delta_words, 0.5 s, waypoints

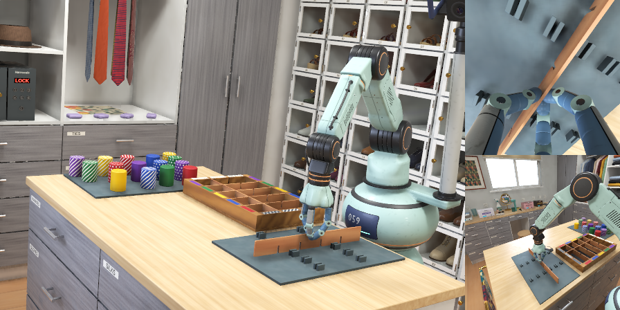R 278 549 1647, 0 100 0, 57 0 -82, 0, tips 0 -9 146, 5 4 145, -5 4 146. Base. Camera 601, 2 20 98, 100 -10 0

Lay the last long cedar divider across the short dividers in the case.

R left 3 up 59 away 9 cw 2 open 33t500526482i470481473m530481471 B500500500
